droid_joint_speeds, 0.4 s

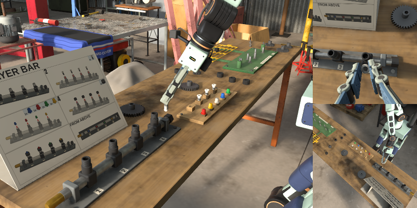R joints 25 31 52 136 -109 23 -80, 462 165 156, 45 17 -88, 34 -94 -1, 18. Torso joints 380. Base. Camera 15 924 528, 49 -77 -41, -84 -54 1

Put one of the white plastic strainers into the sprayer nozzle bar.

[-0.02, 0.01, -0.03, -0.03, 0.04, -0.01, -0.06, 1.00, 0.000, 0.000, 0.000, 0.000]
